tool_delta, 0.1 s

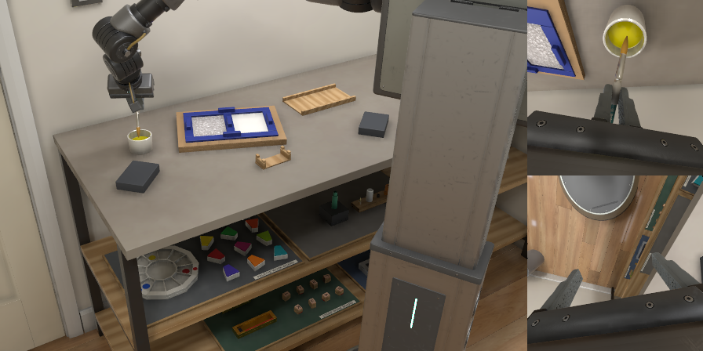R 497 715 1315, 0 100 0, -88 0 48, 110. L -341 737 1477, -3 83 56, -100 0 -5, 12. Base. Camera 1661, 0 55 84, 100 0 0

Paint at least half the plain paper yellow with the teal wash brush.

R500500500 L514499519500500499488
